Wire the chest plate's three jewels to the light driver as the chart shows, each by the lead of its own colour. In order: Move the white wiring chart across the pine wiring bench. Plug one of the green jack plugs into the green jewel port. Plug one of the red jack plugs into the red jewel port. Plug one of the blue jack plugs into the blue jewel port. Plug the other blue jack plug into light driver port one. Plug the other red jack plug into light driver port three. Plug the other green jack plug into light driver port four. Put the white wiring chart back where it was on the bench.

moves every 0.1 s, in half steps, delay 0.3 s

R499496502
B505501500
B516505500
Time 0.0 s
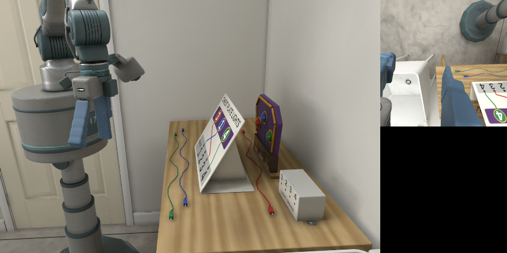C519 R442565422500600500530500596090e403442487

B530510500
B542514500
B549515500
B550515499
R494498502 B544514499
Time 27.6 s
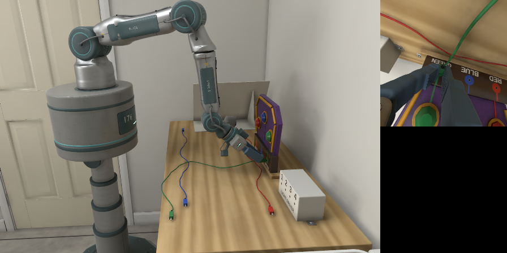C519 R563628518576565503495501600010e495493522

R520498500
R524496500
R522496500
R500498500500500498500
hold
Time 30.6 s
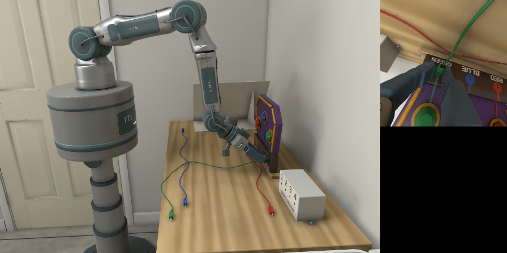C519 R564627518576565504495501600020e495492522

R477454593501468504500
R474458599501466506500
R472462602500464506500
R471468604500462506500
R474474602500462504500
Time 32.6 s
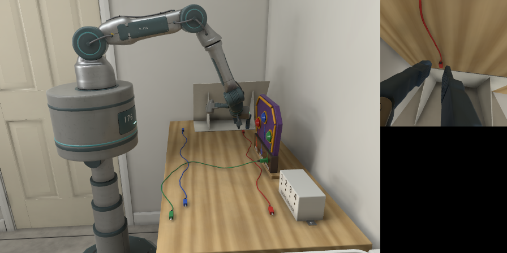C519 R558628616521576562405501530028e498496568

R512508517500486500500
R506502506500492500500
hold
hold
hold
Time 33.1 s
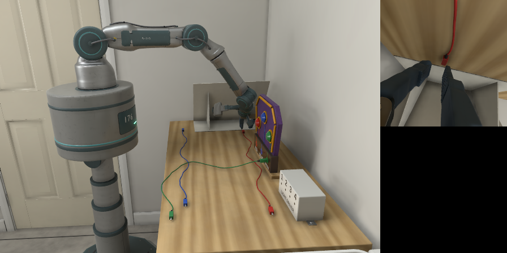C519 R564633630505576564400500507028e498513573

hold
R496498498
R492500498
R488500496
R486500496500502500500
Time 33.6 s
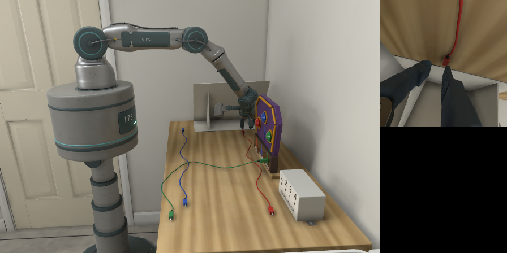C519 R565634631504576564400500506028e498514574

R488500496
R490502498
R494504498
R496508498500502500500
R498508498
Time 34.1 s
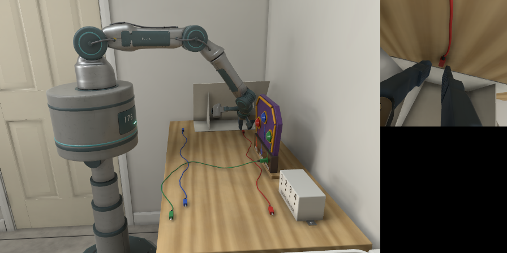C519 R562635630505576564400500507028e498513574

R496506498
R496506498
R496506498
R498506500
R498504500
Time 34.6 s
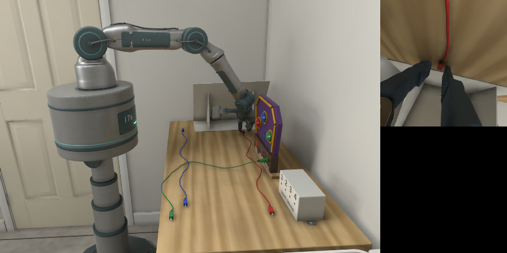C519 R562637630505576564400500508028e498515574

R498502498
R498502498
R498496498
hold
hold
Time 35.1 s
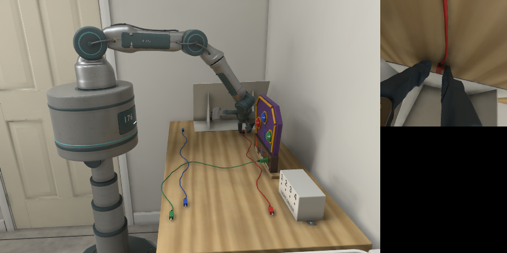C519 R562639630505576564400500508028e498517574

hold
hold
hold
R500496498
R504496496500498500472
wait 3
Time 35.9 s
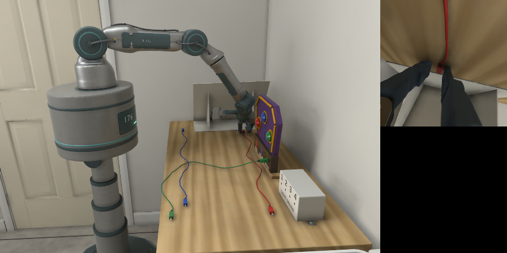C519 R562639630505576564400500508028e498517574

hold
hold
hold
hold
R498484498500504500500
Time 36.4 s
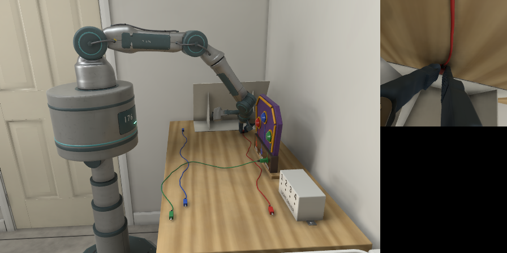C519 R563639630505577564400500507009e498518573

R498474498500506500500
R496472494502512500500
R495478488502520502500
R494480481502526504500
R492484475501530506500
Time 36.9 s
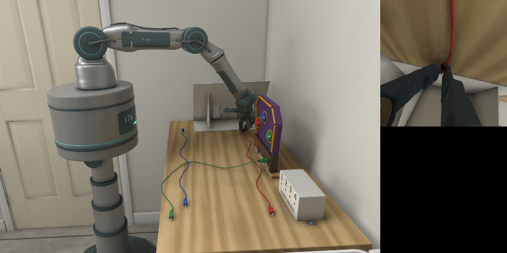C519 R563636629507576564401500511009e498514573

R488486468499532504500
R487486460497534505500
R486486450496534506500
R485484445495534507500
R486480438497534507500
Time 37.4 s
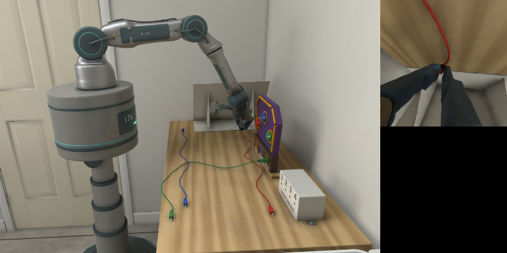C519 R562632623521577561407497537009e498503572

R488476432496534505500
R492472428497534503500
R494468428499534501500
R495468425500534500500
R497470423501534498500
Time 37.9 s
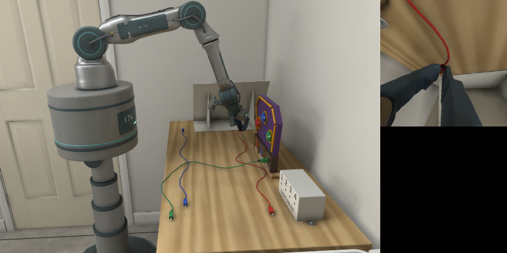C519 R559628607535580549424494565009e497490568

R494474423501536498500
R491476425499536497500
R487482427499536497500
R486486429497534497500
R490488431497534497500
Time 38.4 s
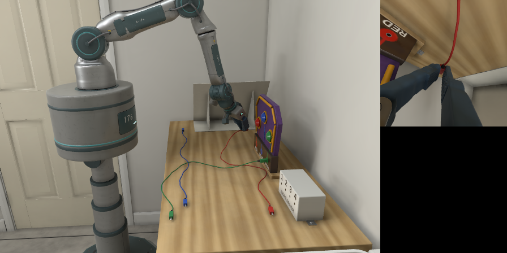C519 R558621586549580535450493586009e495480561

R496488436495534496500
R502488441495534495500
R506488448495530493500
R509488463495522493500
R508490477496514496500
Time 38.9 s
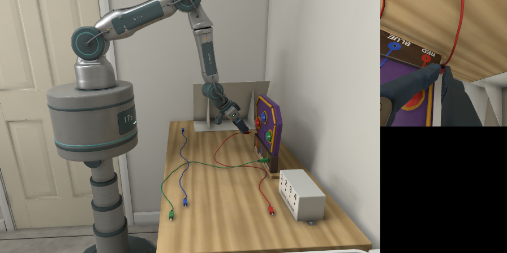C519 R556617568560579515479497598009e493474556

R505492488498508498500
R500494494
hold
hold
R498498500
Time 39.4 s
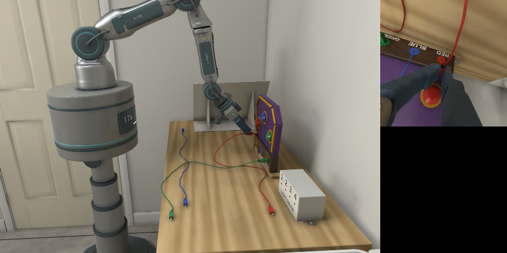C519 R559616560564577503495500600009e493474557

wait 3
R498512498
R498528498
R500542498500500498500
R502546498500500496500
R502542498
R502528498500498496500
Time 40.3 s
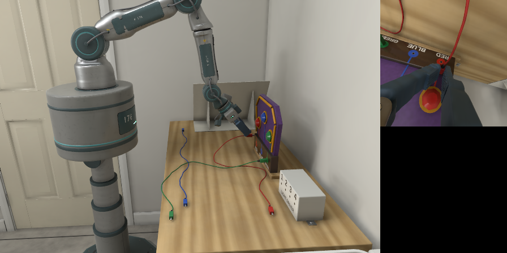C519 R559619560564577503495500600009e494477557

R500514498
hold
hold
hold
R500496500
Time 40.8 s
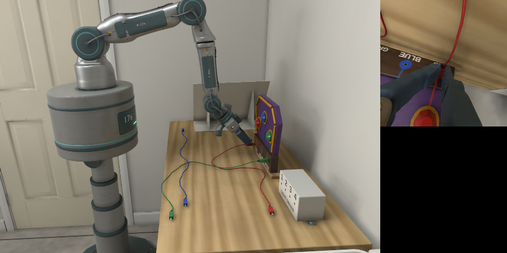C519 R560629560566575504494500600009e497487556

R506496500500500502500
R508496501
R508496501
R508496501
R510496501
R512498501
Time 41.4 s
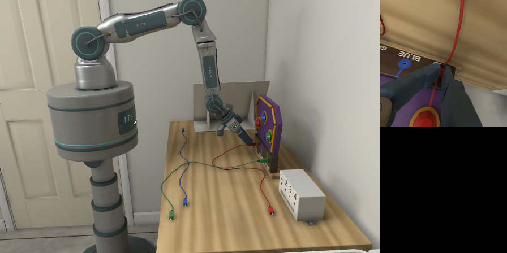C519 R561629560565576504494500600009e497487556

R516498499
R516498499
R520496500
R524496500
R500498500500500500500
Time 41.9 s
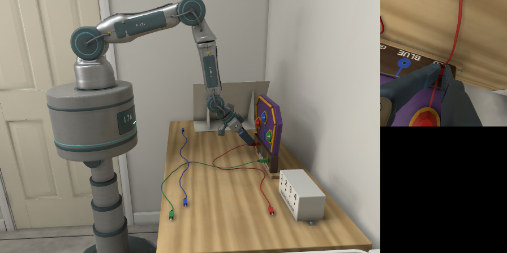C519 R562629560564576504494500600009e497487557

R492498499500500498500
hold
hold
hold
hold
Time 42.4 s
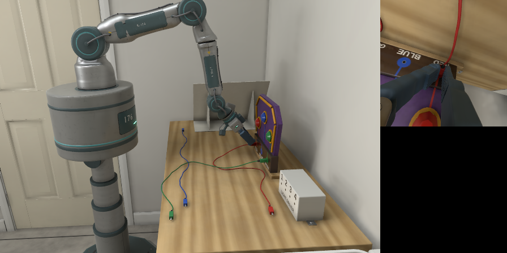C519 R563629560565576504494500600010e497487556

hold
R496496500
R498496500
R500496500500500498500
R504496500
R506496500
R510496501
hold
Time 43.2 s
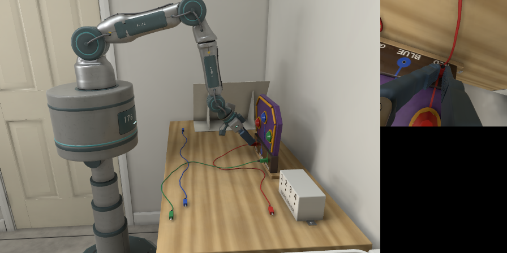C519 R563629560565576503494500600010e497487557

R498498500500500500500
hold
hold
hold
hold
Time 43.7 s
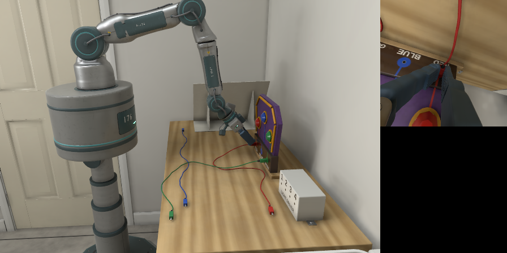C519 R563629560565576503495501600010e497487557

hold
R498496500502498498500
R496496500
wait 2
R496496500500500500510
hold
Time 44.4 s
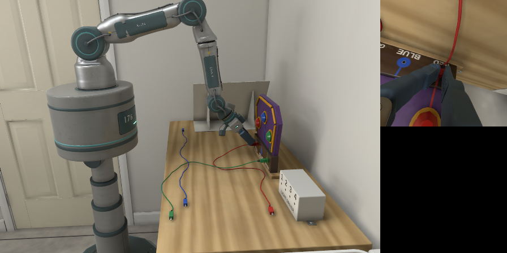C519 R563629560565576504494500600010e497487556

R498496502
hold
hold
hold
hold
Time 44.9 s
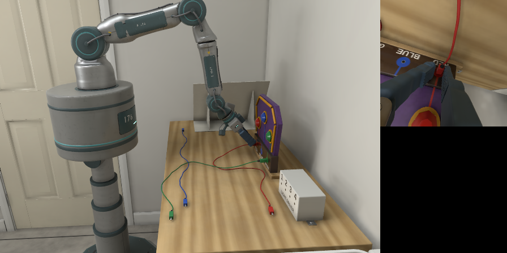C519 R563629561565576504494500600020e497487556

R490488503500498498500
R479476510500496498508
R469466532498486500500
R463462555496476500500
R458464571498468498500
R455468576498466498500
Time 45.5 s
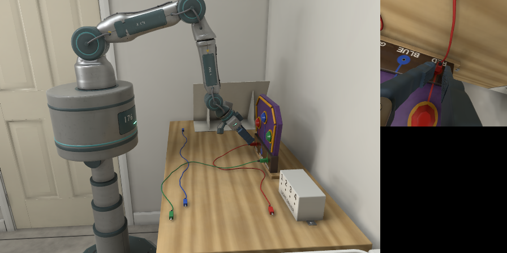C519 R561626562565575506491500600020e497485557

R451474575499464498500
R448478577501462498500
R443482575501462498500
R438486573501464498500
R433496571502464501500
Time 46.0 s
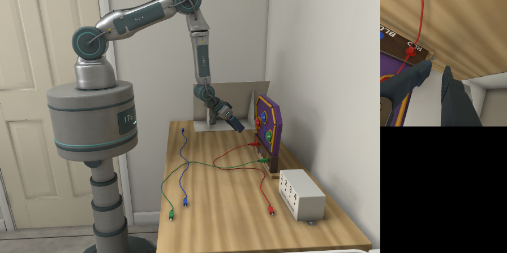C519 R549618582562575523462503592028e493476564

R429504569502462501500
R426512566504462501500
R423518565504462501500
R420524563504462502500
R419524562506462501500
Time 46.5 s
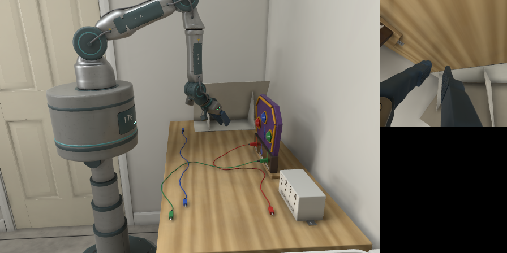C519 R532617601551574543433503574028e491473571

R418526561506464501500
R421524562505464501500
R422522562505462502500
R425518562506462499500
R425516560506464500500
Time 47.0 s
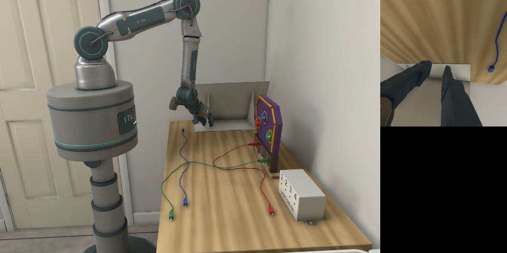C519 R512624619533573560412501548028e491480579

R427516561506464498500
R430520557506466499500
R436520550506468499500
R451516535504476500500
R467510521502484500500
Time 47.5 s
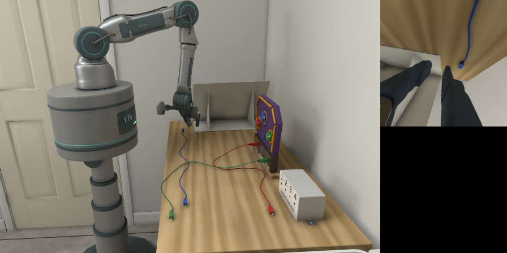C519 R492629636512570571401500516028e489488591

R482506512
R492500504502496500500
R496498500
R498498498500500500500
hold
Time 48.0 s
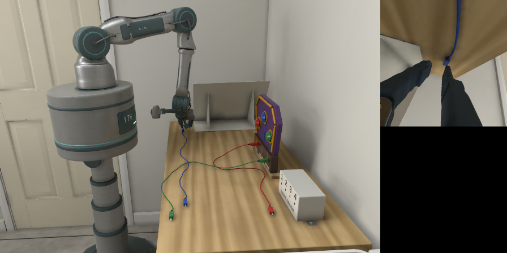C519 R483633643500568573400500500028e487494598

hold
R496496500
R492498500
R490500500
R490500502
R492500502
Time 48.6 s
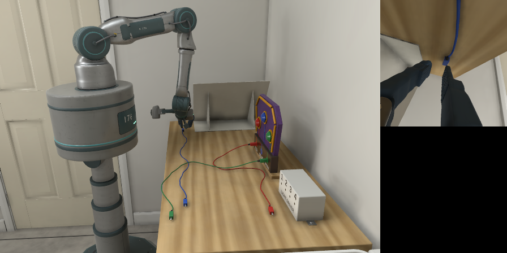C519 R482633643500568573400500499028e487494598

R490502502
R490502500
R492502500498498500500
R494504500
R496508500500500500500
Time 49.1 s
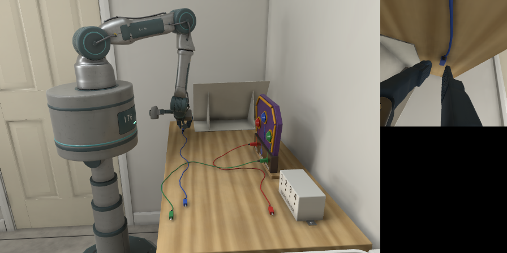C519 R480634644500568573400500500028e486495599

R496508498
R498508498
R498506500
R498506500
R498506500
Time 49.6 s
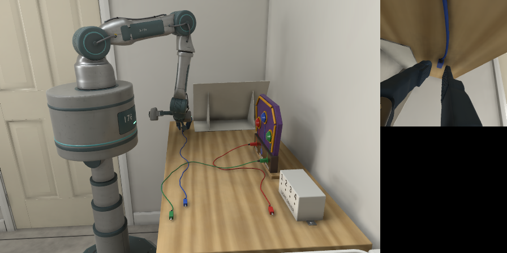C519 R479636644499568573400500499028e486497600

R498506498
R498504498
R498504498
R498498498
hold
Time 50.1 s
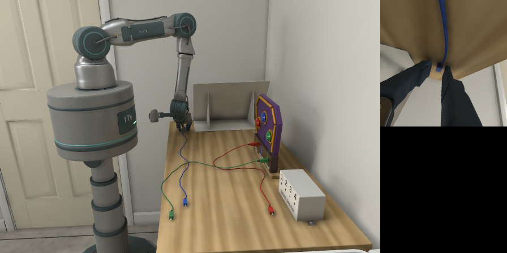C519 R479639644499568573400500499028e486499601

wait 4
R504498500
R508496500500502500472
hold
hold
hold
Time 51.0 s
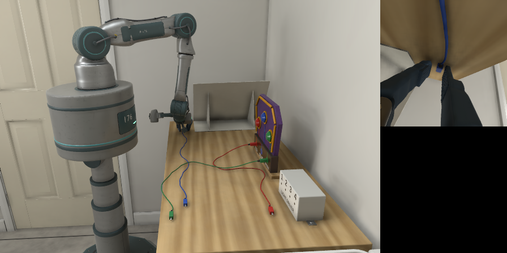C519 R480639644499568573400500499028e487500600

R498498498
hold
hold
R500486494500504500500
R502474484500508502500
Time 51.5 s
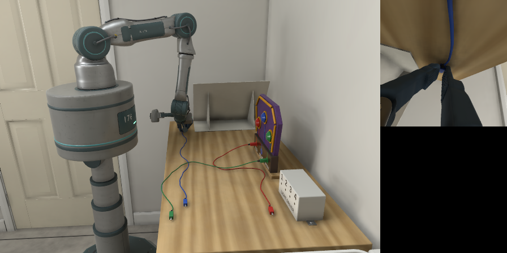C519 R481639644500568573400500500010e487499600

R508468460500516504500
R514468440502524506500
R519470426503532506500
R522474421501534506500
R525478420500534506500
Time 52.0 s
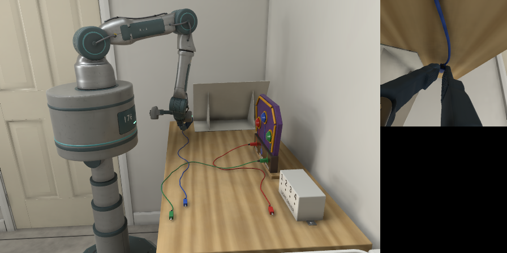C519 R483634638505568573400498509010e488496597

R527478421500536504500
R531480421499536503500
R540480420498536501500
R550482420497536500500
R559484421496536498500
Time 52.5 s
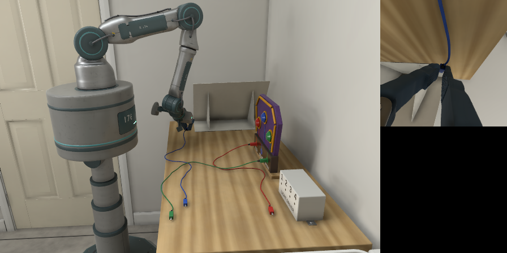C519 R489628617524569569409492540010e494491580

R567486422497534497500
R573486423496534496500
R576488423495532496500
R577488425497530495500
R577488425496530495500
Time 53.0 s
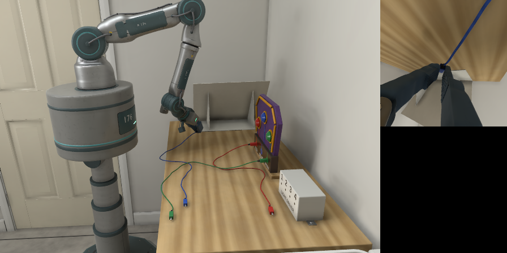C519 R505624596545570556426494567010e497487564

R577488424496530495500
R576488423496532495500
R574488423497532498500
R573486421498532499500
R570488419498532499500
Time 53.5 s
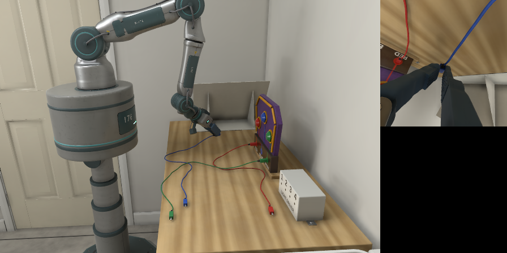C519 R526621575561569539448498585010e496482551

R567490417498534499500
R566490419498534499500
R566490423499530498500
R558490431498526498500
R543492449498522500500
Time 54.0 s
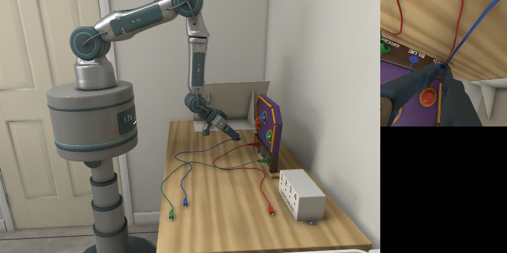C519 R546619553570569518476499597010e495480543

R528492467498514500500
R513494485498508500500
R504496494
R500496500500500498500
hold
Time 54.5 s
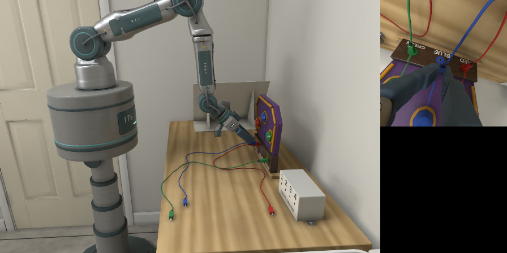C519 R559618539573569504495500600010e495479539

hold
hold
hold
R498510498
R500524498
R502536498500500498500
